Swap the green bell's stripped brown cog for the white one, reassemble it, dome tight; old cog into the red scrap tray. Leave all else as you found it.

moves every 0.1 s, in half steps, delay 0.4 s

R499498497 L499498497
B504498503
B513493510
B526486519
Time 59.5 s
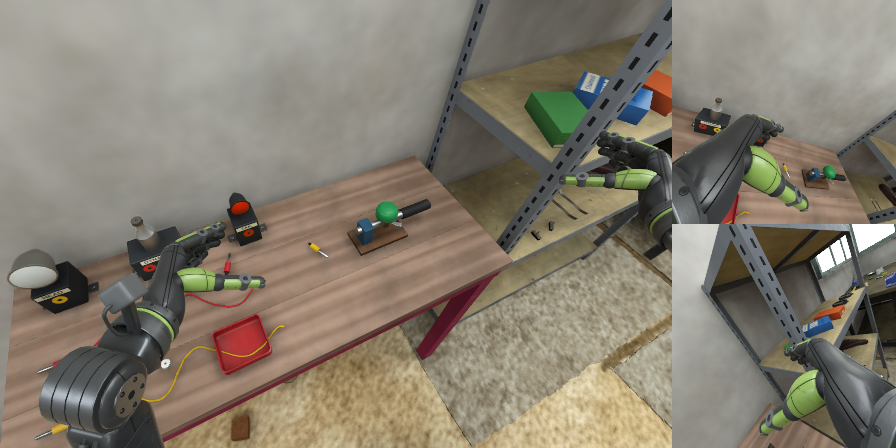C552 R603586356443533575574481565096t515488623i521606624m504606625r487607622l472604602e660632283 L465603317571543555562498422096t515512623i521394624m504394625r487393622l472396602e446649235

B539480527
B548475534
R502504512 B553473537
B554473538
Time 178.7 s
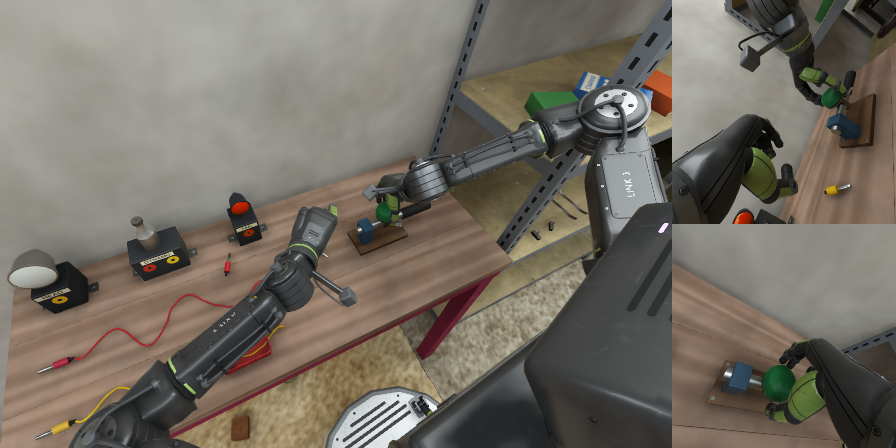C552 R534655386500600499469501595063t515508624i524586625m506586625r490540566l479539559e613578367 L495646362494579562457554427016t517474606i517432608m506456574r490460566l478461559e434625259

R500496500500438500500
R500498500500438500500e513540505
R500498500500438500500e509562510
R503500499500434500500e505570510
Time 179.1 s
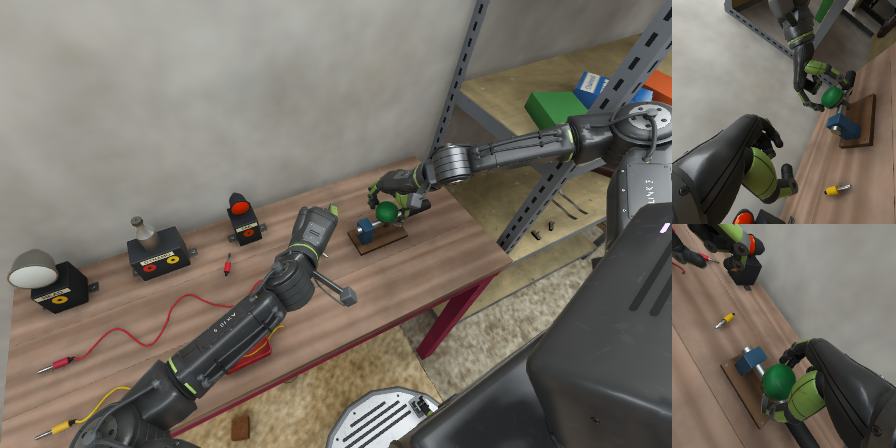C552 R534656386500600500418500557063t515508624i524586625m506586625r490540566l479539559e626582365 L495646362494579562457554427016t517474606i517432608m506456574r490460566l478461559e434625259

R499498497499424502500e486576514
R499498497499416502500e467570517
R499500497500404500500
R499496497502394501500
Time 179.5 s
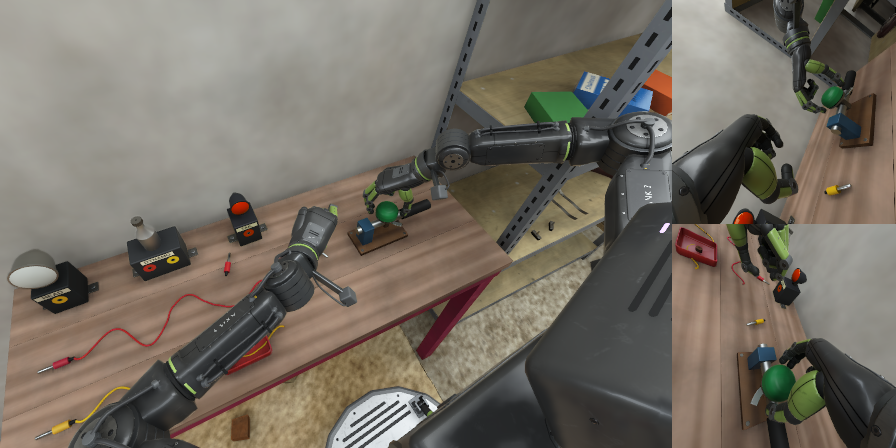C552 R534655386501600500401501515063t515508624i524586625m506586625r490540566l479539559e628589365 L495646362494579562457554427016t517474606i517432608m506456574r490460566l478461559e434625259

R499498497501388503500
R500498496500388500500e389500514
R500496496500388500500e384486506
R501494498503388499500
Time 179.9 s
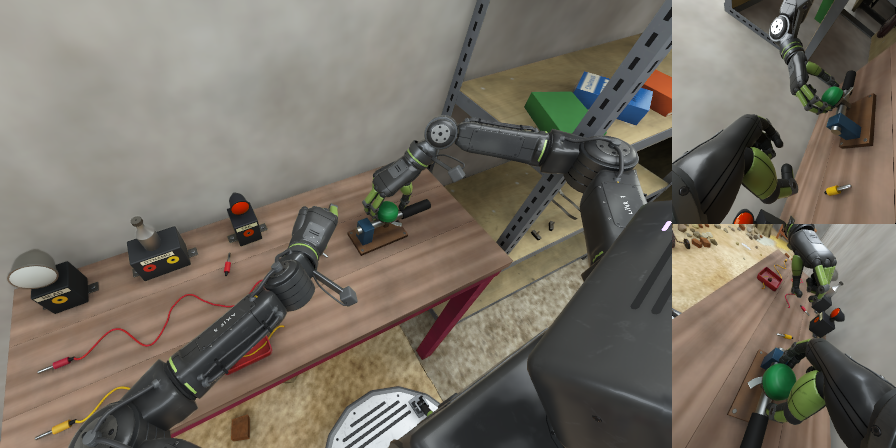C552 R534656386501600500410500456063t515508624i524586625m506586625r490540566l479539559e621602369 L495646362494579562457554427016t517474606i517432608m506456574r490460566l478461559e434625259

R500494500503388499500
R501498498503386499500e404478486 Le500498500
R503498499503386499500e423458483
R502496501504388500500e442452484
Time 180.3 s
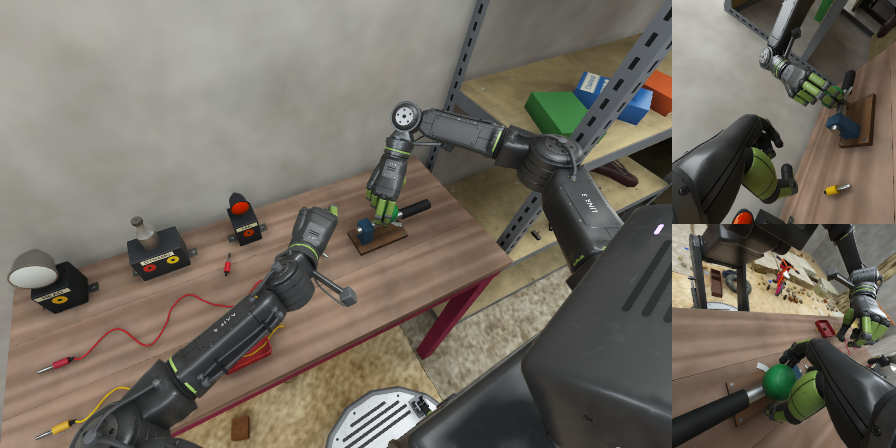C552 R534656386499600499481499402063t515508624i524586625m506586625r490540566l479539559e594603371 L495646362494579562457554427016t517474606i517432608m506456574r490460566l478461559e434625259

R502496501503404499500
R502496501501422498500e480476490
R503498499500452500500
hold
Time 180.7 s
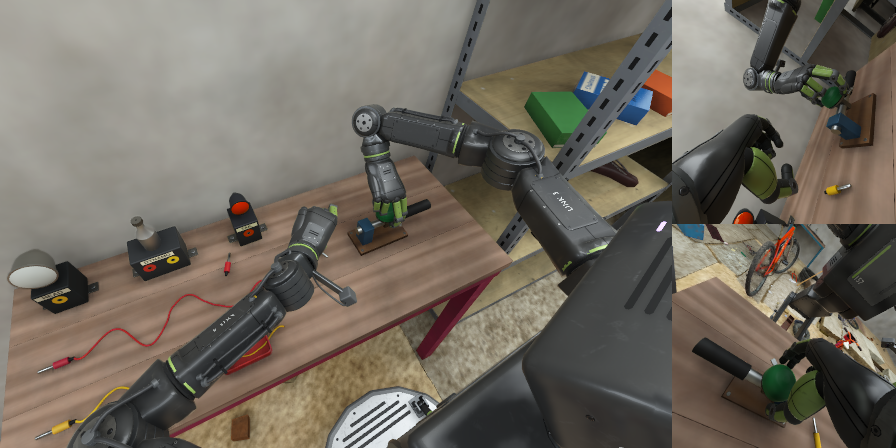C552 R533656386499600499552500414063t515508624i524586625m506586625r490540566l479539559e581599369 L495646362494579562457554427016t517474606i517432608m506456574r490460566l478461559e434624259

R503498499
hold
hold
hold
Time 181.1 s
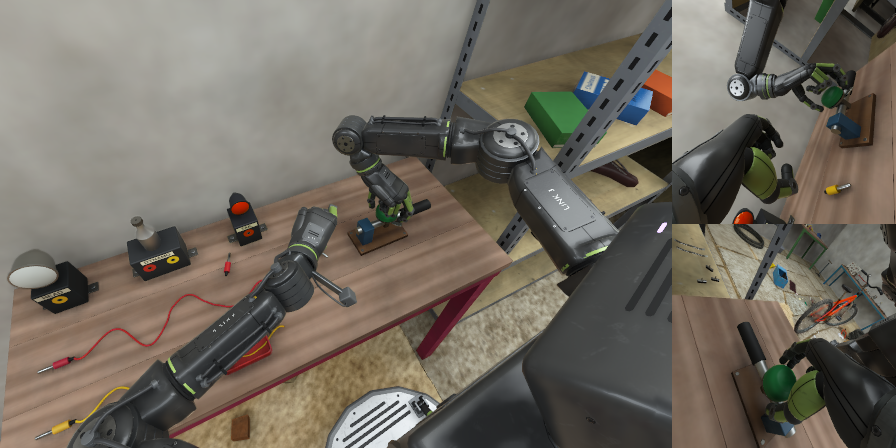C552 R533655386500600499590500457063t515508624i524586625m506586625r490540566l479539559e576593367 L495646362494579562457554427016t517474606i517432608m506456574r490460566l478461559e434625259

Rt500510500i499490500m500490500
Rt500512500i499487500m500488500
Rt500512500m500488500
R500498500500506500500t500502500i500499500m500499499
R500498500502530501500t501513498i499496499m500496498r500500498l500500498
R500498500502556501500t502523496i499491499m500491497r500500497l501500497
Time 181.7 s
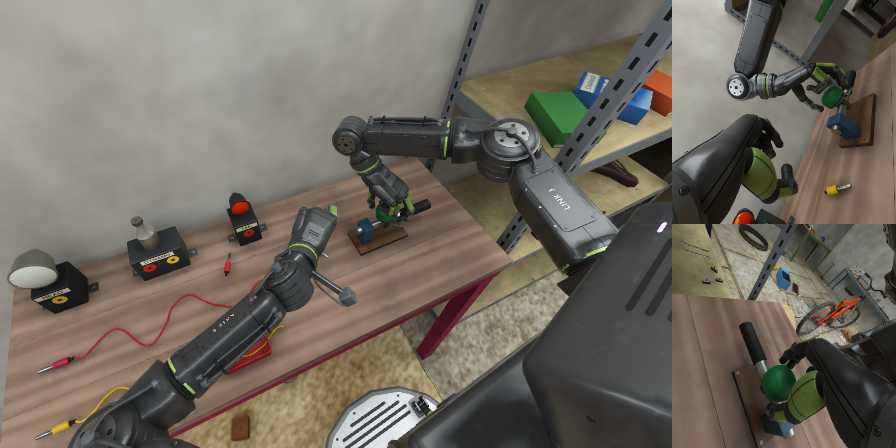C552 R533655386500600500590500457059t515509624i524584625m506584625r490540566l479539559e576593367 L495646362494579562457554427016t517474606i517432608m506456574r490460566l478461559e434624259

R501498498500584500500t503524495i499488498m500488497e510516506
R503498499500602500500t502525494i499484497m500484496r500500497l501501497
R503498499500610500500r500500497
R503498499500612500500l500500498e574508514
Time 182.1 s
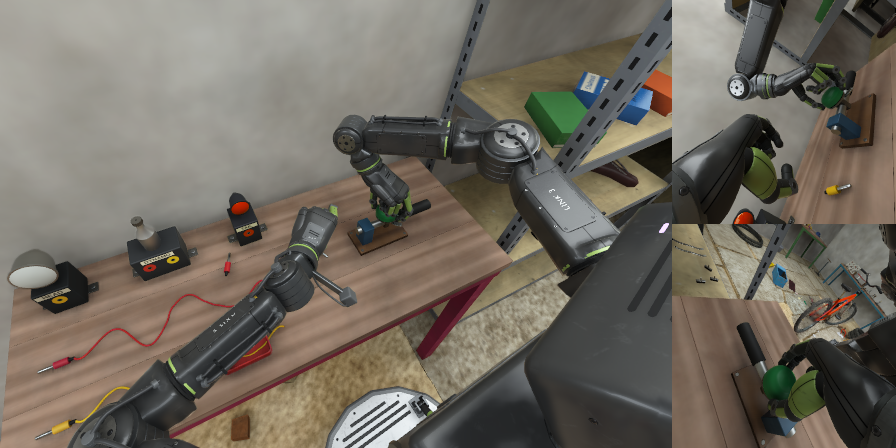C552 R534655386500600500586500449050t514515625i524579625m506580625r490540565l478539559e576594368 L495646362494579562457554427016t517474606i517432608m506456574r490460566l478461559e434624259

R501498498500612500500i498485498r500500497l500500498
R500498500502612501500e602496508
R502498501502612501500r500501497l500501498e607488501
R502498501502612501500
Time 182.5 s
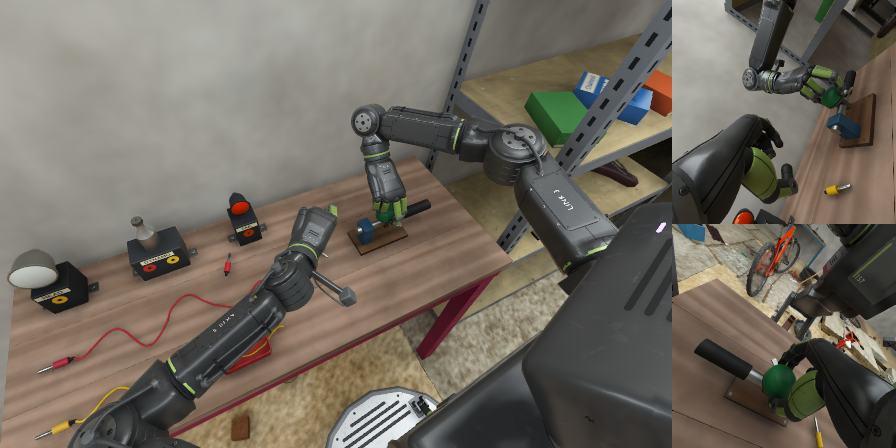C552 R534655386500600500533500405047t515516624i525578625m507579625r490540561l479540555e583597370 L495646362494579562457554427016t517474606i517432608m506456574r490460566l478461559e434625259

R502500501502612501500e605480484
R502498501502610501500r499501499l500501498
R502498501502598501500
R502500501502584501500e544460481
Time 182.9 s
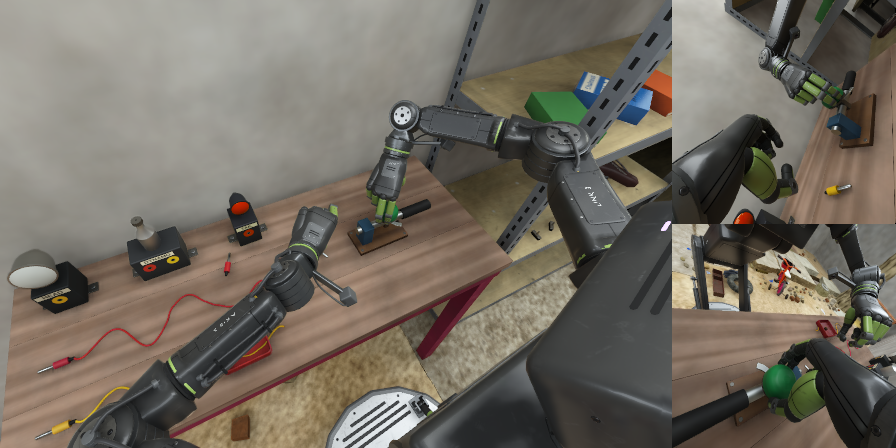C552 R534655386501600500453500412047t515516624i525578625m507579625r490540559l479540553e604596371 L495646362494579562457554427016t517474606i517432608m506456574r490460566l478461559e434624259

R502500501502576501500t502526494r500501499
R502500501503568499500
R502500501503560499500
R503500499503556499500e492462493
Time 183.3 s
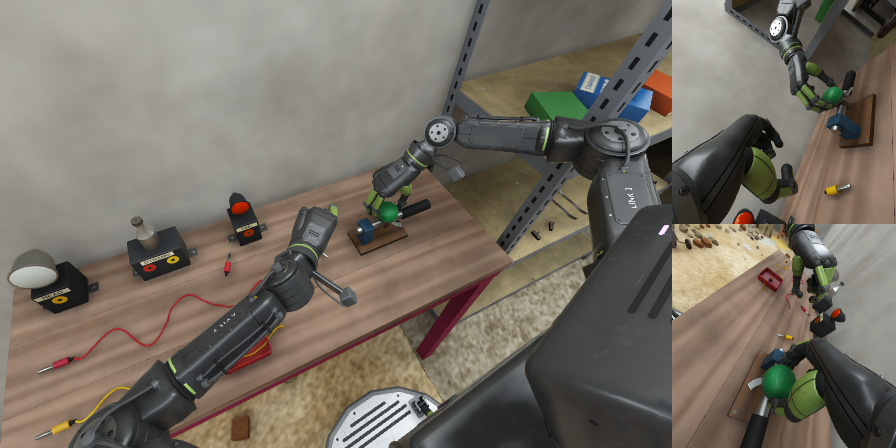C552 R534655386501600499404500471047t516516624i525578625m507579625r490542557l478541551e623592368 L495646362494579562457554427016t517474606i517432608m506456574r490460566l478461559e434625259

R503500499501556498500e496490499
R501500498501562498500e498518506
R501500498500568500500e496536511
R503500499500572500500t500526494m499487497r500501500e485544516
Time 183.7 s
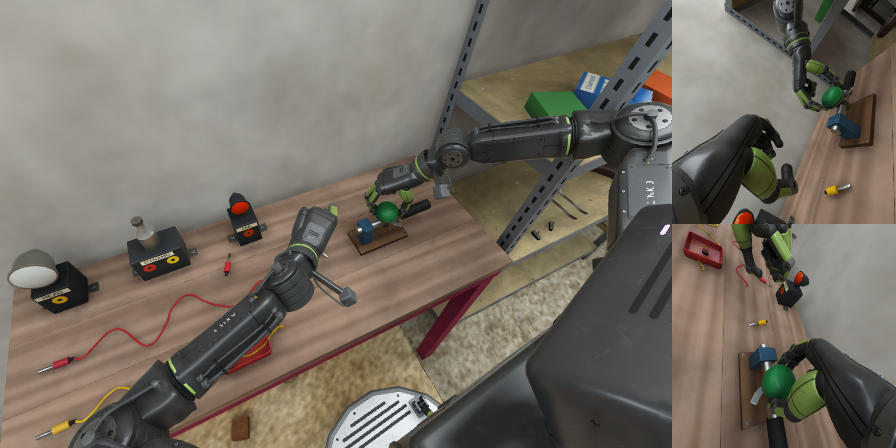C552 R534655386500600500402500522047t517516624i525578625m507578625r490542556l478542551e626581364 L495646362494579562457554427016t517474606i517432608m506456574r490460566l478461559e434625259

R502500501501586498500e460534521
R500500500501604498500
R500500500501612498500
R502500501501614498500e395494515
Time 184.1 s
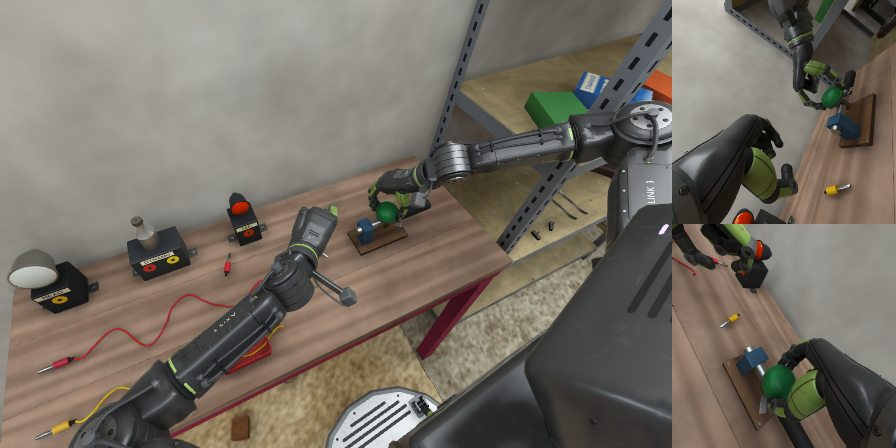C552 R534655386500600500421500562047t517516624i524578625m507578625r490542556l478542551e626583365 L495646362494579562457554427016t517474606i517432608m506456574r490460566l478461559e434625260

R503500499501614498500e392490507
R503500499501612498500e397494500
R503500499499612497500e407504496
R503500499498614499500e412496489
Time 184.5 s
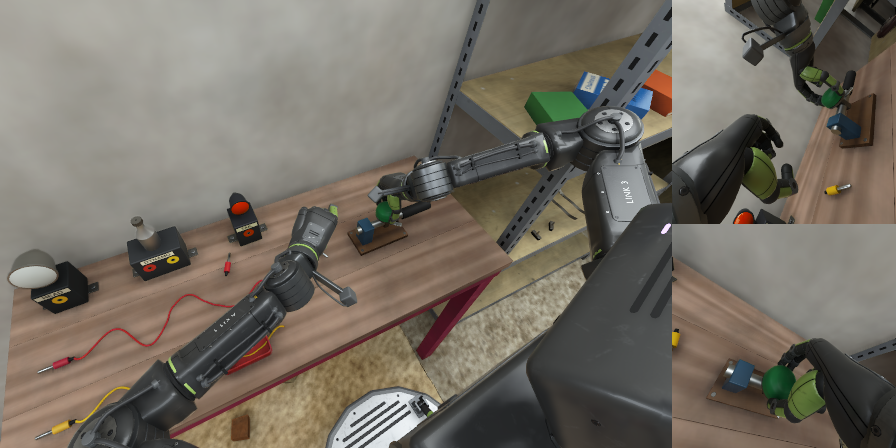C552 R533655386499600500481500598047t516515624i524577625m506577625r490543556l478542551e613587369 L495646362494579562457554427016t517474606i517432608m506456574r490460566l478461559e434624259

R503500497498614499500e416476480
R501498498498612499500e425476477
R501498498498596499500e443490482
R501498498500576500500
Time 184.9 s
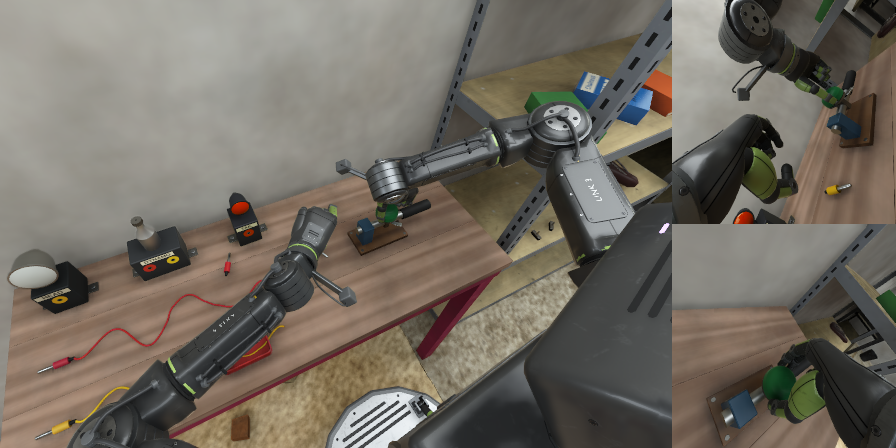C552 R533656386499600500559500581047t514514624i524576625m506577625r490543556l478542551e592586370 L495646362494579562457554427016t517474606i517432608m506456574r490460566l478461559e434624260

R501498498500544500500
R501498498499516502500
hold
hold
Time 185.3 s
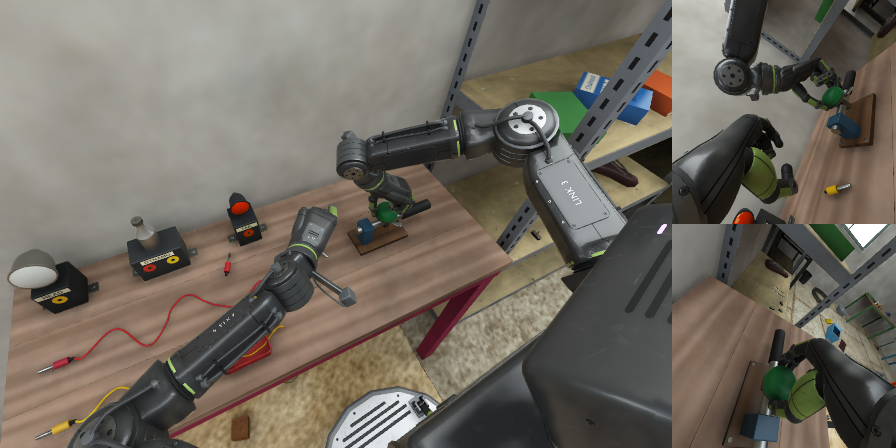C552 R534656386500600500599500515047t514515624i524576625m506577625r490543556l478542551e577583366 L495646362494579562457554427016t517474606i517432608m506456574r490460566l478461559e434625260

Rt502516498i499493499m500493499
Rt500501500i500499500m500499500
R499498497500498500500t500498500i500502500m500502500
R501498498500494500500t500496500i500504500m500504500
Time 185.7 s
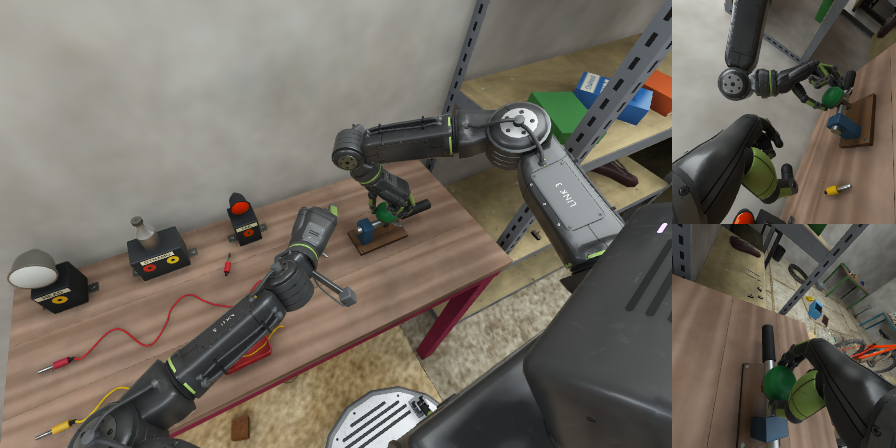C552 R534656386500600500600500496047t514515624i524577625m506578625r490543556l478542551e576584366 L495646362494579562457554427016t517474606i517432608m506456574r490460566l478461559e434625259

R501498498500472500500t500492500i500508500m500508500r500499502l500499501e501484496
R501498498500444500500t501494500i500508500r500498503l500499503
R503498499500416500500t501497500i500505500m500504500r500497505l501498506
R504498500500400500500i499501500m500500499r500499506
R503498499500390500500r500499505l500499502e552470503
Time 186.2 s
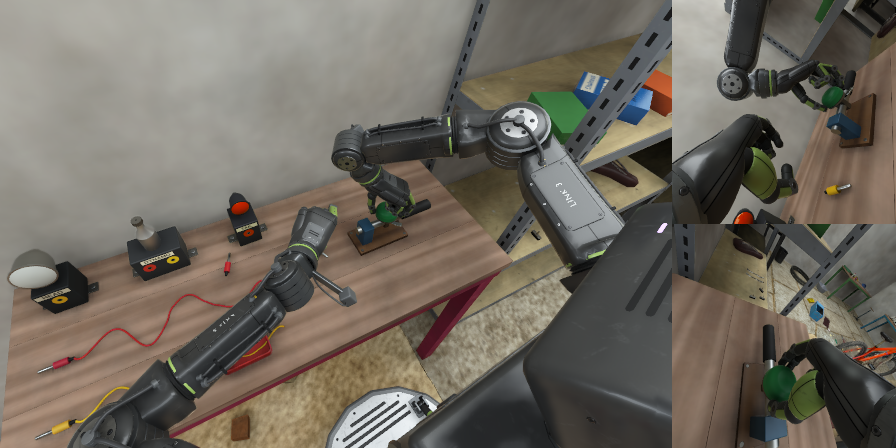C552 R534656386500600500600500500054t514512624i524580626m506581626r490543556l478542551e575584366 L495646362494579562457554427016t517474606i517432608m506456574r490460566l478461559e434625259

R503498499500390500500m500499500r500500504l500500502
R501498498500390500500t500501500e578474503
R501498498499388502500r500500502l501499502e594498507
R501498498499388502500l500500502
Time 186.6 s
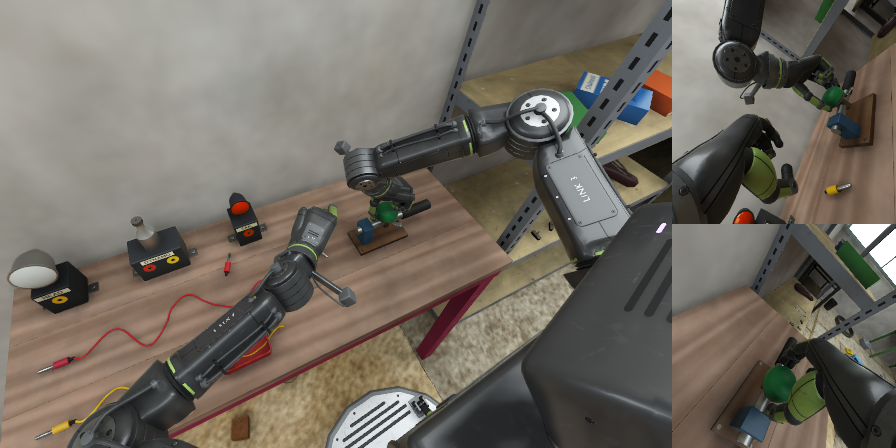C552 R533656386500600500580500560064t515507624i524586626m506586625r490540562l479539556e581578366 L495646362494579562457554427016t517474606i517432608m506456574r490460566l478461559e434624259

R503500499500390500500l500500502e616536505
R503498499500392500500
R503498499500396500500
R502496501499408502500
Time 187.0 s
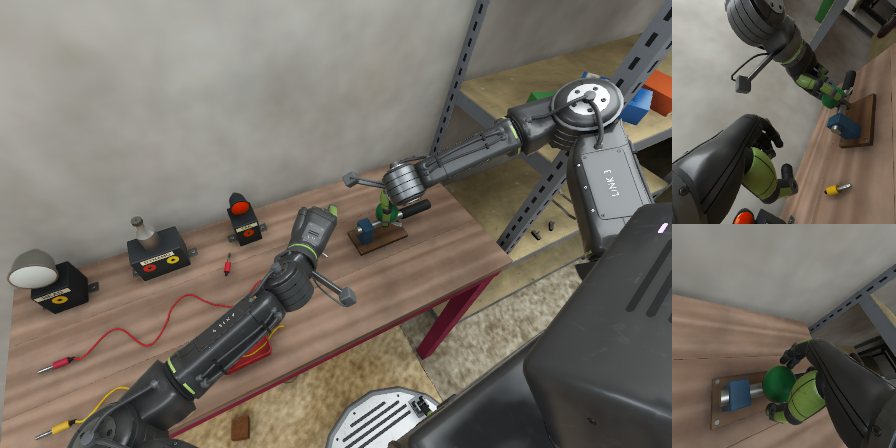C552 R533656386500600500509500600063t515508624i523586626m506585625r490540566l479539558e597574367 L495646362494579562457554427016t517474606i517432608m506456574r490460566l478461559e434624259

R502498501499422502500
R501498503499432502500
R500498500500436500500
R500498500500438500500e512526503
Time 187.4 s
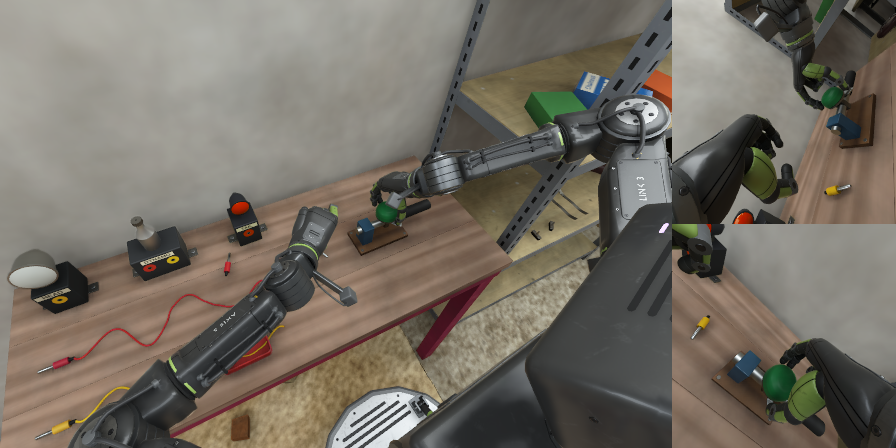C552 R534656385501600500431501572063t515508624i523586626m506585625r490540566l478539560e623581365 L495646362494579562457554427016t517474606i517432608m506456574r490460566l478461559e434625259

R500498500499438502500e510552508
R500498500500438500500e505562510
R501498498502430501500e493570512
R500498496501420503500e476578516
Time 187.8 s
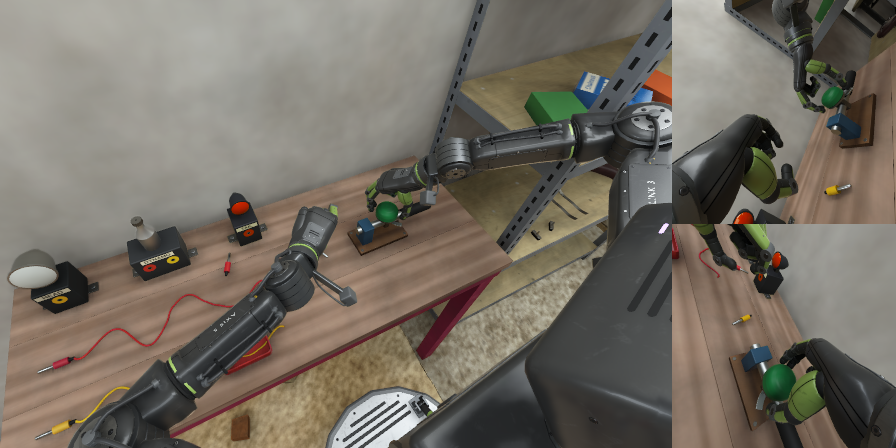C552 R534656386501600500407501536063t515508624i523586626m506585625r490540566l478539560e627582365 L495646362494579562457554427016t517474606i517432608m506456574r490460566l478461559e434625259

R501498498499410502500
R501498498500398500500
R497498497502390501500
R497496497502388501500
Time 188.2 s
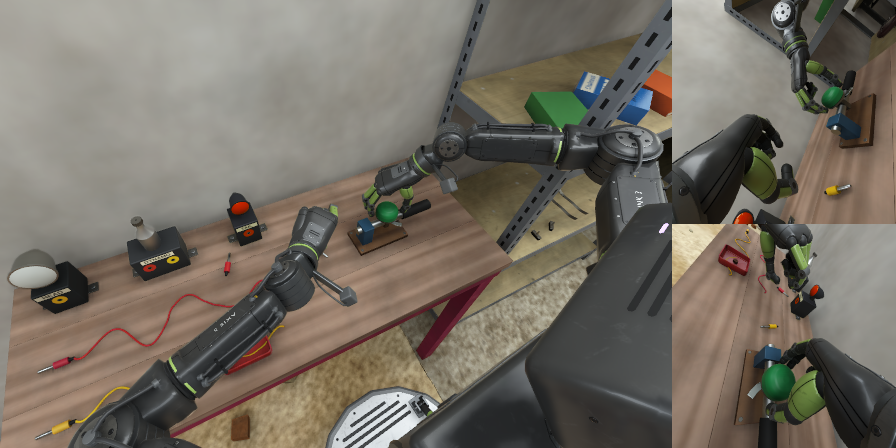C552 R534656386500600500401500488063t515508624i523586626m506585625r490540566l478539560e628594366 L495646362494579562457554427016t517474606i517432608m506456574r490460566l478461559e434625259

R499496497500388500500e384496510
R501496498501386498500
R501496498503386499500e386484496
R499496497503388499500
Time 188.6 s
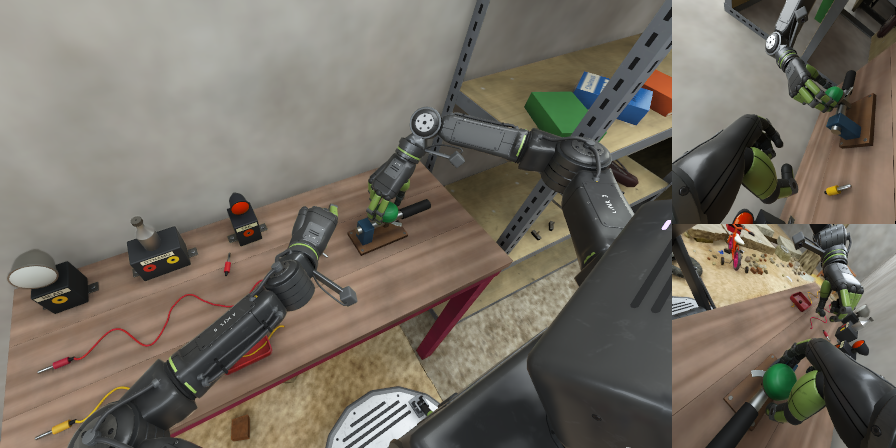C552 R534656386499600500443500418063t515508624i523586626m506585625r490540566l478539560e609605371 L495646362494579561457554427016t517474606i517432608m506456574r490460566l478461559e434624259

R500496500503388499500e414472483 Le500500500
R502496501503388499500e432458482
R504494501503394499500e450454485
R503496499503410499500
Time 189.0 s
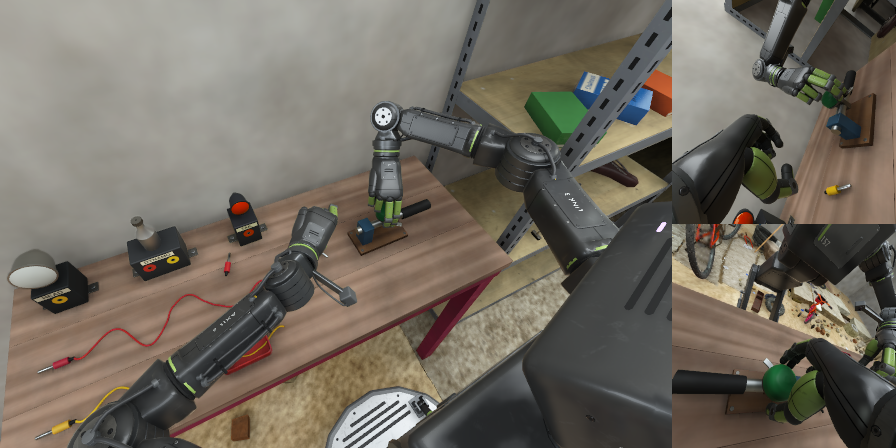C552 R534656386499600499513499401063t515508624i523586626m506585625r490540566l478539560e591603371 L495646362494579562457554427016t517474606i517432608m506456574r490460566l478461559e434625259

R503496499502436501500
R503498499500468500500
hold
hold
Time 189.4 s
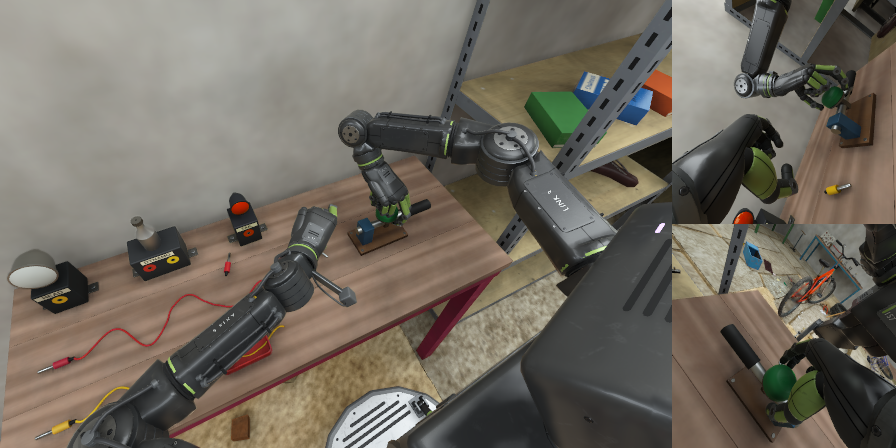C552 R533656386500600499579500439063t515508624i523586626m506585625r490540566l478539560e577596368 L495646362494579562457554427016t517474606i517432608m506456574r490460566l478461559e434625259

hold
Rt500510500i500491500m500490500
R501498498502502501500t500513500i500489500m500488500
Rt500512500i500489500m500489500
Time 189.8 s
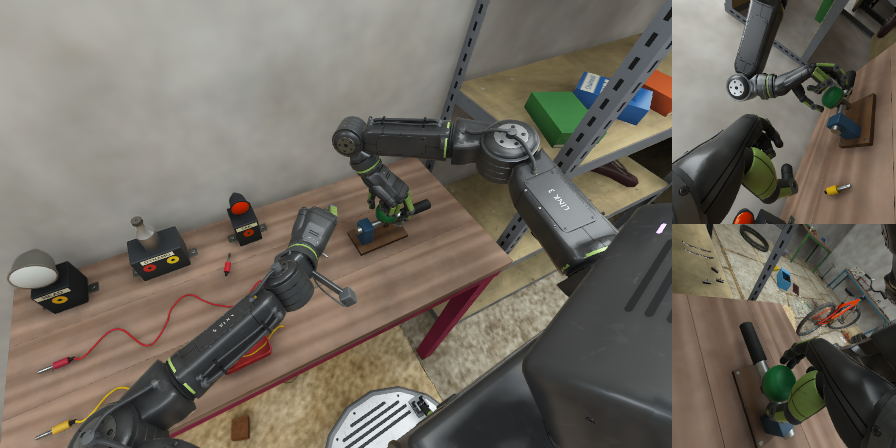C552 R534656386500600499590500457063t515508624i523586626m506585625r490540566l478539560e576594367 L495646362494579562457554427016t517474606i517432608m506456574r490460566l478461559e434625259

R502498501500506500500t500499500i500500499m500499500
R502498501500528500500t501509499i500496499m500495498r500500499l501500499
R500498500500556500500t502519497i499491499m500490497r500500497l501500497e500506500
R501498498500584500500t503526495i499487499m500486496
R501498498502602501500i499488498r500500497l501500497
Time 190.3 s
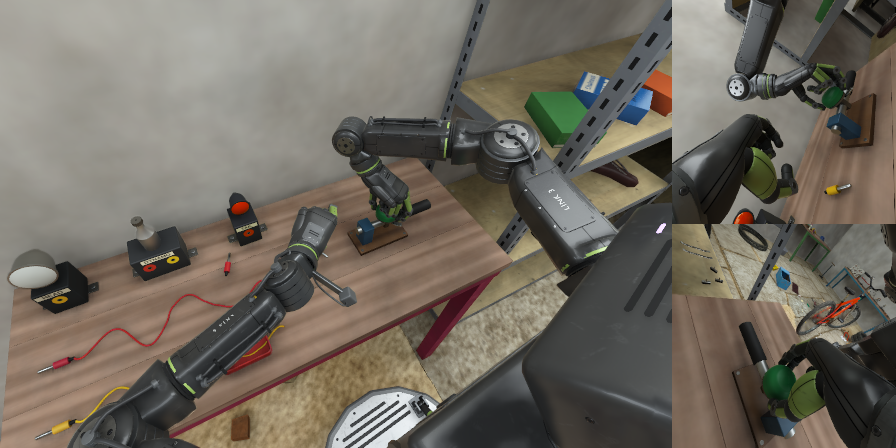C552 R534656386500600500590500456049t515514625i524579626m506579626r490540566l478539560e576594368 L495646362494579562457554427016t517474606i517432608m506456574r490460566l478461559e434625259

R503498499502610501500t502525494i499485497m499484495r500500497l501500498e554514515
R503498499499612502500m499484496r500500497l500500498
R503498499499612502500i498486498r500500497l500500498e589500514
R500498500500612500500t502526494r500500497l500500498
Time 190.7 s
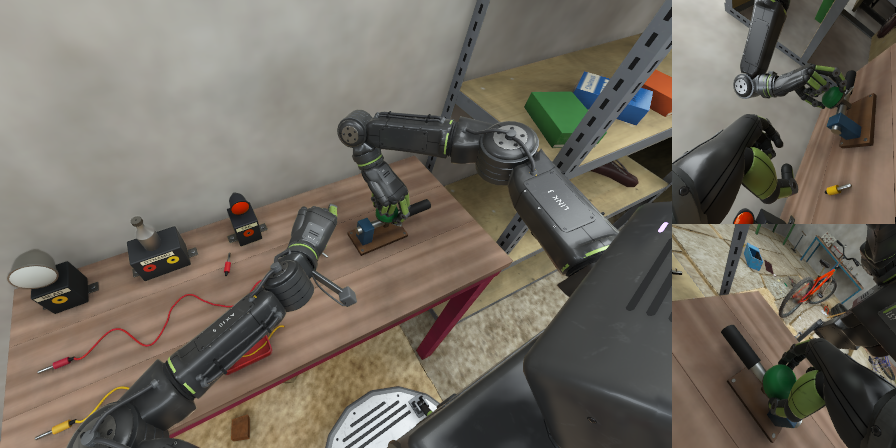C552 R533656386500600500568500426048t515516624i524579626m506579626r490540564l479539557e577595368 L495646362494579562457554427016t517474606i517432608m506456574r490460566l478461559e434624259

R500498500500612500500
R500498500502612501500r500501498l500501498e611486492
R502498501502612501500
R502500501502610501500
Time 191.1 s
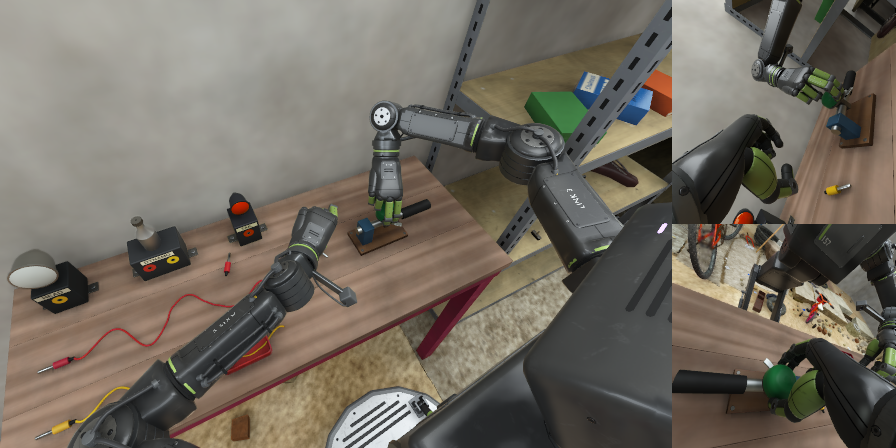C552 R534656386500600500493500400047t515516624i524578625m506578625r490540560l479539555e593597371 L495646362494579562457554427016t517474606i517432608m506456574r490460566l478461559e434625259

R500498500502598501500t500526494m500485496r499501499l500501499e571470478
R500500500502586501500
R500500500502578501500e526448482
R502498501502568501500r500501499l500501499
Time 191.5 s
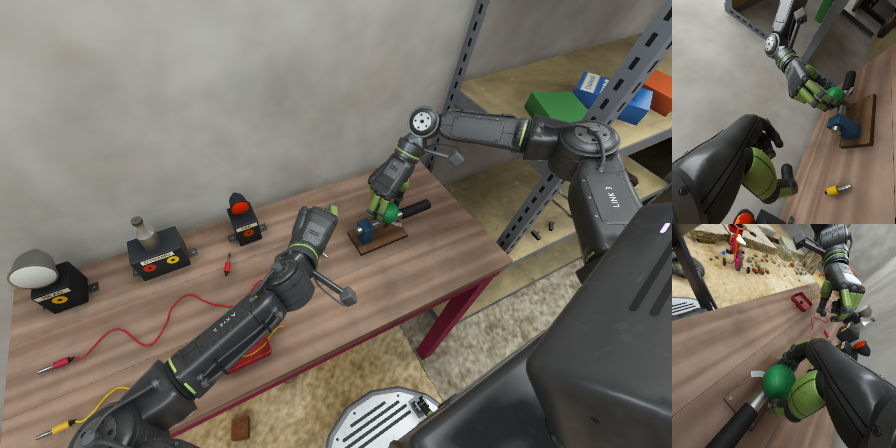C552 R534656386501600500422500438047t516516624i524578625m506578625r491541558l479540552e615595370 L495645362494579562457554427016t517474606i517432608m506456574r490460566l478461559e434624259

R502500501503560499500
R502500501501556498500e492464493
R503500499501556498500e496492499
R501500498501562498500e498518506
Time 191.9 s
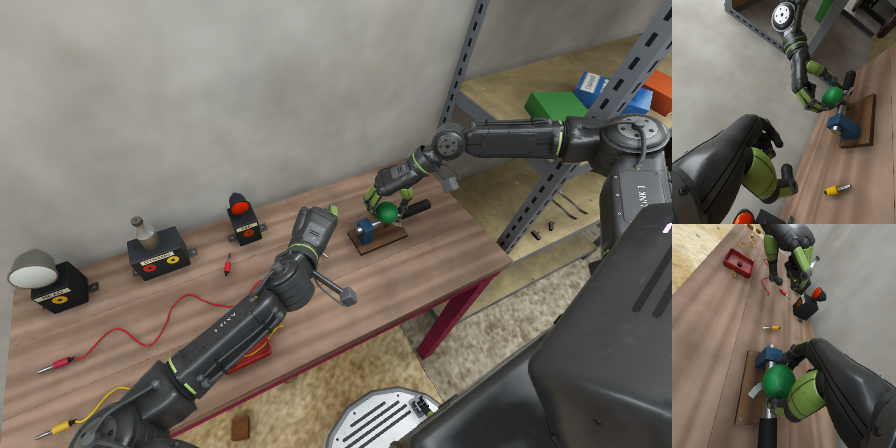C552 R534656386500600499400500500047t516516624i524578625m506578625r490541557l478541552e626587366 L495646362494579562457554427016t517474606i517432608m506456574r490460566l478461559e434624259

R501500498501568498500e496536511
R502500501503572499500e485544516
R502500501501586498500e460538521
R502500501500602500500
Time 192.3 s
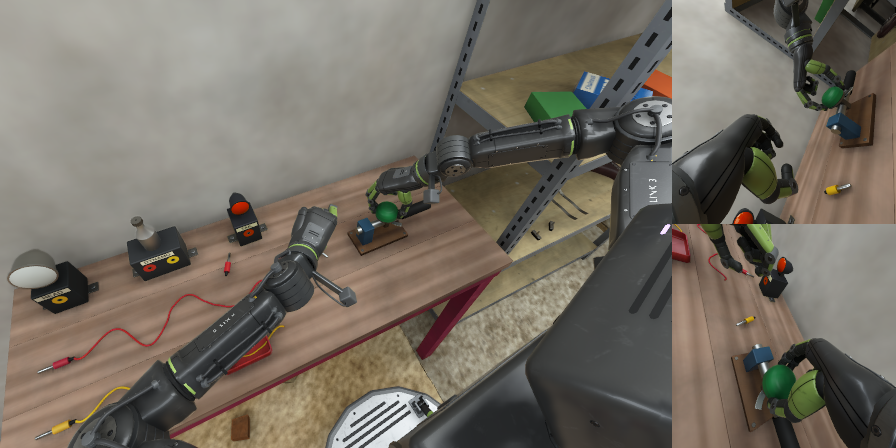C552 R534656386500600499409500541047t516516624i524578625m506578625r490542556l478542551e626580364 L495646362494579562457554427016t517474606i517432608m506456574r490460566l478461559e434625259

R502500501500612500500e402498519
R502500501501614498500
R502500501501614498500e386490506
R503500499501612498500t500527494i499489498m500487497r500501499
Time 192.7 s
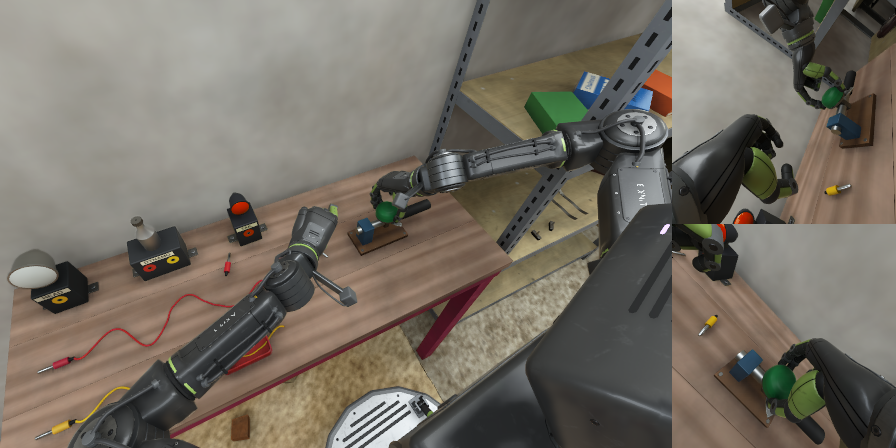C552 R534656386500600499452500588047t516515624i524577625m506577625r490542556l478542551e618588368 L495645362494579562457554427016t517474606i517432608m506456574r490460566l478461559e434624259

R503500499499612497500e403498494
R503500499498612499500e411484486
R503500497499614497500t506527494e416476480
R504498495500612500500t510527495e426482480
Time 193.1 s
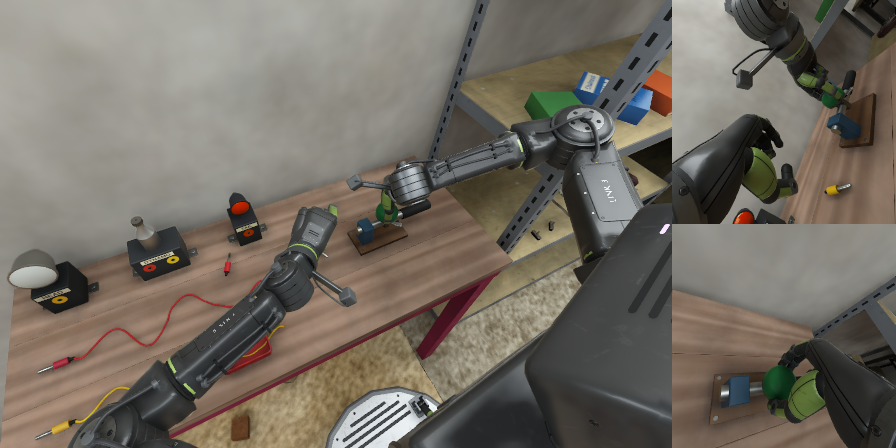C552 R533656386499600500522500598047t514514624i524576625m506577625r490542556l478542551e602587370 L495646362494579562457554427016t517474606i517432608m506456574r490460566l478461559e434624260

R505498493500598500500t517527495i496491498m497484495e446492483
R500496500501464503500t523526495i495490498e519508507
Rt528525496i495489498m497484495
hold
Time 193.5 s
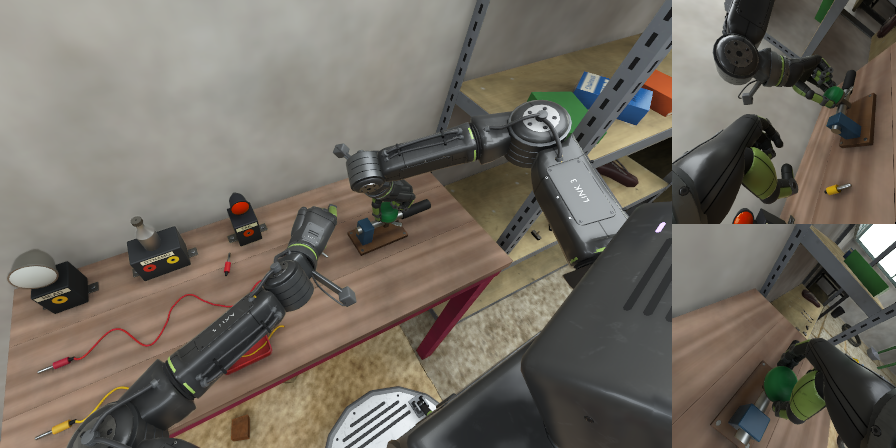C552 R533656387500600500591499542045t502517622i527575625m509579626r490543556l478542551e579583367 L495646362494579561457554427016t517474606i517432608m506456574r490460566l478461559e434624259

R498498510500502500500t516527494m500487497
hold
R497496507502506501500t516534490i497482496m500484495
R499496508502514501500t516536489i498481496m500483494
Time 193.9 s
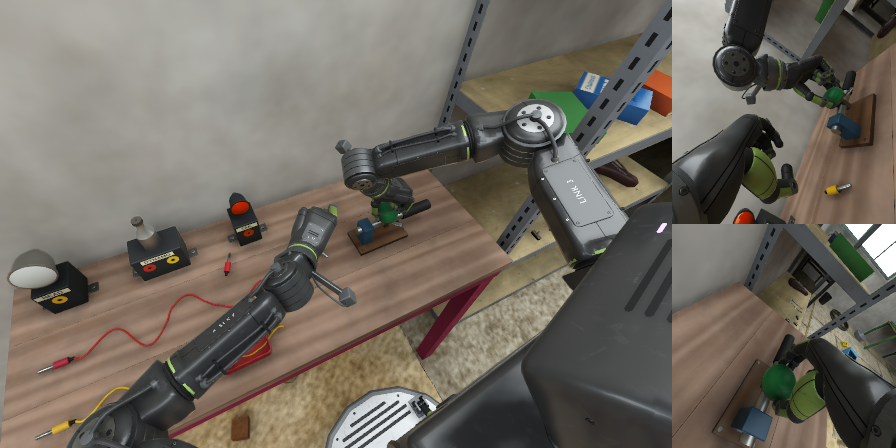C552 R534656385500600500588500547045t510516624i524578625m505576625r490543556l478542551e582584368 L495645362494578562457554428016t517474606i517432608m506456574r490460566l478461559e434624259

R499498508502522501500t517536489e481490493
R497496507502524501500e478486491
R498496506504522501500t520537489i497481496m500482494e483492493
R503498499500496500500t523536489i496481496
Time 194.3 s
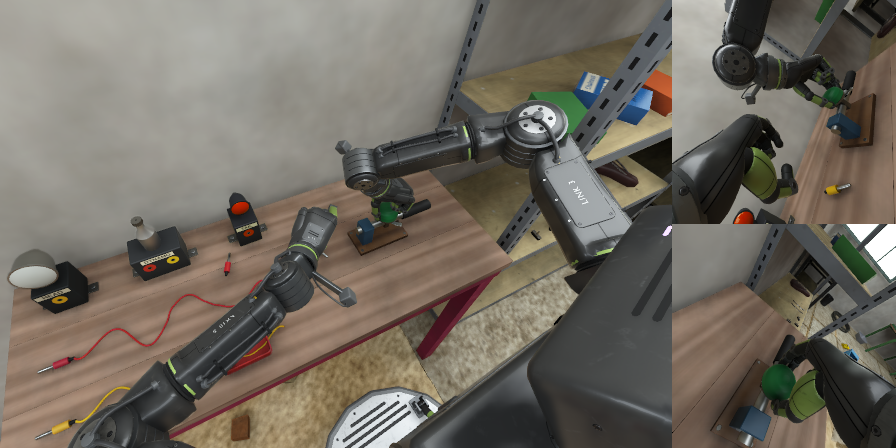C552 R534656385500600500589500546045t510517624i523578625m505576626r490543556l478542551e582585368 L495646362494579562457554427016t517474606i517432608m506456574r490460566l478461559e434624259

hold
hold
R499498502
hold
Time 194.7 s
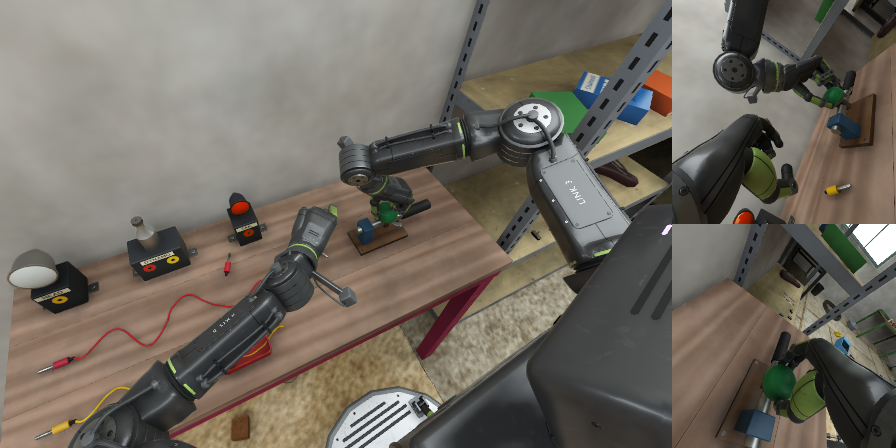C552 R534656386500600500594500535044t506517623i525577625m506577626r490543556l478542551e579583366 L495646362494579562457554427016t517474606i517432608m506456574r490460566l478461559e434624260

Rt515527494i497486498m499487496
Rt505508499i499496499m500496499
Rt500499500i500501500m500501500
Rt501496500i500503500m500503500
Rt502494500i500505500m500505500r500500501
Rt506486500i499515500m500514499r500499502l500499501
Rt506489500i499510500m500510499r500498506l501498505
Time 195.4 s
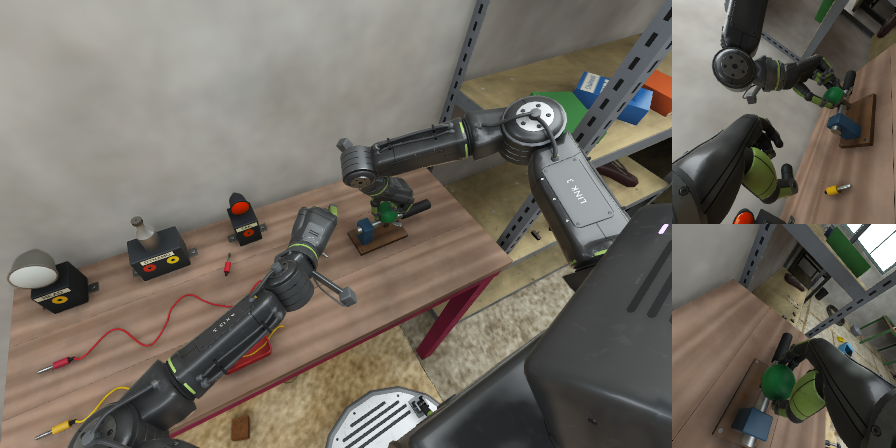C552 R534656385500600499591500541046t508517624i525578625m506577626r490543556l478542551e580582367 L495646362494579562457554427016t517474606i517432608m506456574r490460566l478461559e434625260

Rt505494501i499504500m500505500r500499504l500498504
Rt503501501r500499506l501498506
R503490499r500499505
R503480499r500499505l501500504
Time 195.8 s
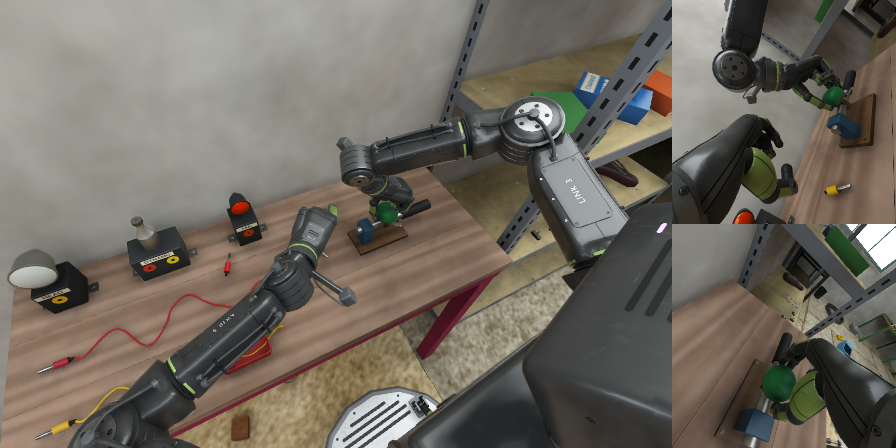C552 R534656386500600499592500540060t510509624i525584625m506584626r490542556l478542551e580582366 L495646362494579562457554427016t517474606i517432608m506456574r490460566l478461559e434625259

R501470498r500500502l500500502
R503466499502498501500r500500501e502478494
R506470500507492503500e507468492
R514472501516484504500e520464493
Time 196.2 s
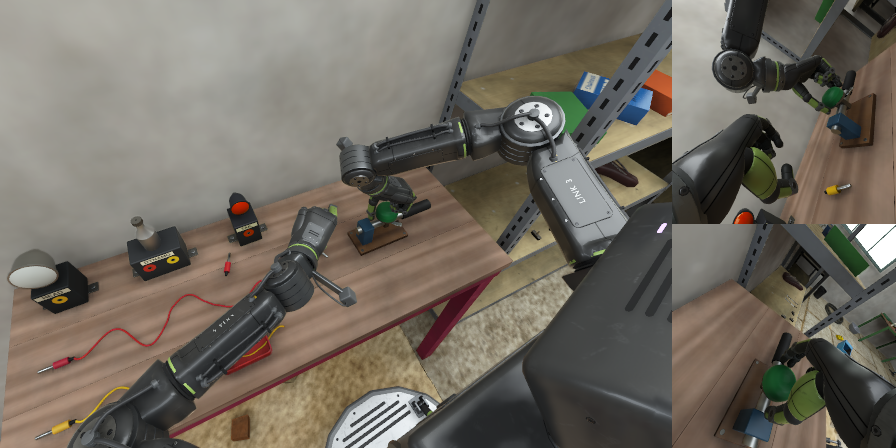C552 R534656386500600499592500540069t515504625i524589625m506589626r490540563l479539557e580582366 L495646362494579562457554427016t517474606i517432608m506456574r490460566l478461559e434625259

R530468505528472507500e545458494
R547464512540460507500e574464499
R564462519552450505500e591470497
R573466522557444503500e606492499
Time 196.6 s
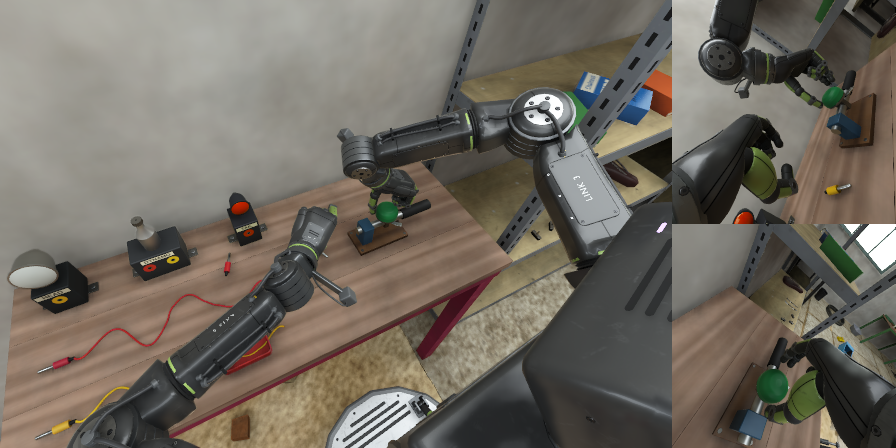C552 R534649386499600503590500543069t515505625i524589625m506589626r490540566l479539559e583575365 L495646362494579562457554427016t517474606i517432608m506456574r490460566l478461559e434624259

R569474521554448500500e609526507
R560484517548458498500e600552509
R542490512537472498500e575552506
R525494508522482498500e551538501
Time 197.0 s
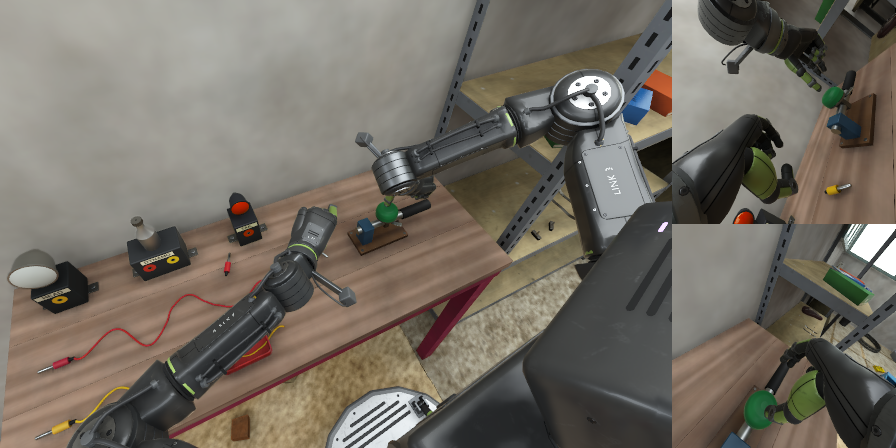C552 R545641391489594533572485567069t515505625i524589625m506589626r490540566l479539559e602569364 L495646362494579562457554427016t517474606i517432608m506456574r490460566l478461559e434625259

R510494502512492498500e519522501
hold
hold
hold
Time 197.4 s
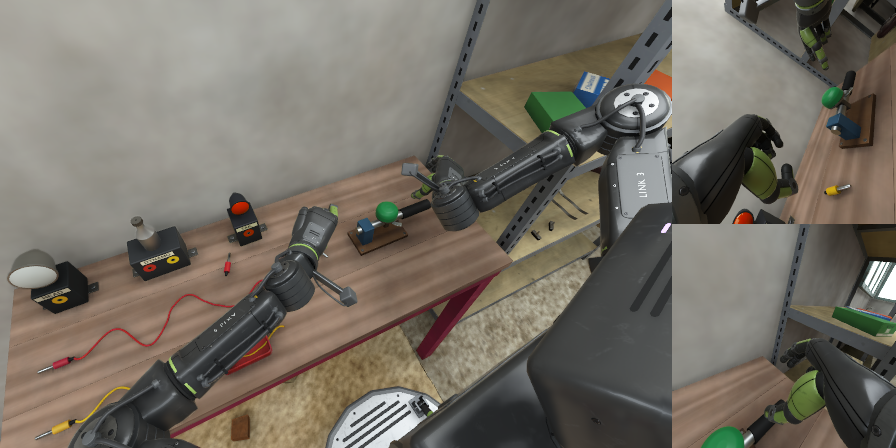C552 R555638395478581554553463576069t515505625i524589625m506589626r490540566l479539559e617577366 L495646362494579562457554427016t517474606i517432608m506456574r490460566l478461559e434625259

hold
hold
R501498498
hold
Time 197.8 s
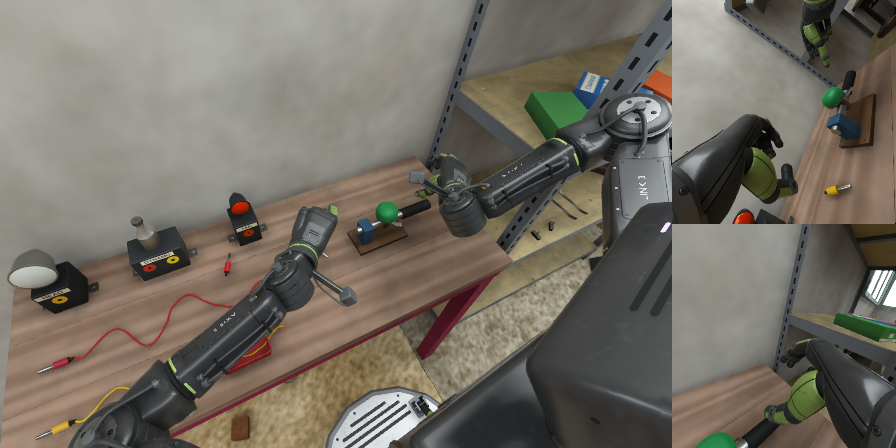C552 R556637395477578557550459576069t515505625i524589625m506589626r490540566l479539559e620579366 L495646362494579562457554427016t517474606i517432608m506456574r490460566l478461559e434624259

hold
hold
hold
hold
